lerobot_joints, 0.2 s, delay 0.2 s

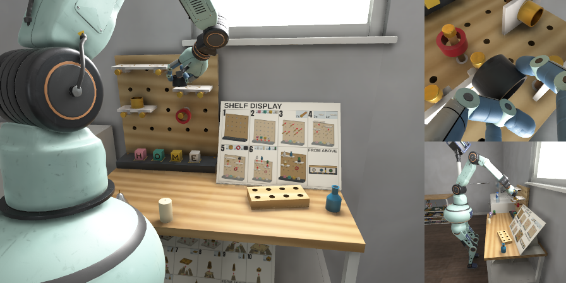R joints 22 28 100 -108 -51 62, 599 -44 353, 54 56 -63, 44 45 78, 48, tips 0 28 102, 31 15 148, -30 14 148. Torso joints 301. Base. Camera -424 -311 502, 93 15 -33, 15 -99 -2
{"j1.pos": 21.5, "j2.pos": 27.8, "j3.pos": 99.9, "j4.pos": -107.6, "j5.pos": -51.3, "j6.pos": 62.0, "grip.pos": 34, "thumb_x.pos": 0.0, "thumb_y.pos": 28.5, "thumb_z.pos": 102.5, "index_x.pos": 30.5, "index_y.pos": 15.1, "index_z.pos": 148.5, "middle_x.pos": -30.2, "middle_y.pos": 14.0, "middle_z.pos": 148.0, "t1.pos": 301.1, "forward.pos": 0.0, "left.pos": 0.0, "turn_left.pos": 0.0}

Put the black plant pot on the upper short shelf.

{"j1.pos": 19.2, "j2.pos": 29.4, "j3.pos": 97.0, "j4.pos": -98.8, "j5.pos": -37.9, "j6.pos": 66.7, "grip.pos": 23, "thumb_x.pos": 0.0, "thumb_y.pos": 28.5, "thumb_z.pos": 102.4, "index_x.pos": 23.1, "index_y.pos": 13.9, "index_z.pos": 146.8, "middle_x.pos": -22.5, "middle_y.pos": 12.9, "middle_z.pos": 146.4, "t1.pos": 301.1, "forward.pos": 0.0, "left.pos": 0.0, "turn_left.pos": 0.0}
